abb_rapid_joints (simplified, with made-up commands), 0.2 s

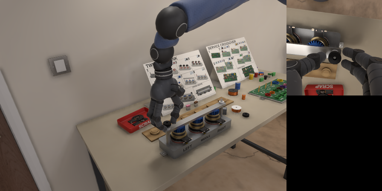R joints 120 5 -110 95 -71 28 97, 716 153 998, -1 0 -100, 13 99 0, 35, tips 0 -30 177, 15 28 178, -15 28 178. Torso joints 580. Base. Camera 296 594 1382, 71 -58 -40, -66 -74 -11
MoveAbsJ [119.7,4.7,-109.5,94.6,-70.9,28.2,96.8], v10, fine, tool0;
g_MoveTo 35.0;
Set_thumb [0.0,-29.8,176.9];
Set_index [15.2,27.7,178.0];
Set_middle [-15.2,27.5,177.9];
Set_torso [580.2];
Set_base [0.0,0.0,0.0];

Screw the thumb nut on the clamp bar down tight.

MoveAbsJ [121.7,4.2,-112.3,94.9,-67.5,30.0,73.1], v60, fine, tool0;
g_MoveTo 35.6;
Set_thumb [0.0,-30.1,176.8];
Set_index [15.2,28.1,177.9];
Set_middle [-15.2,28.0,177.8];
Set_base [-0.1,0.0,0.0];
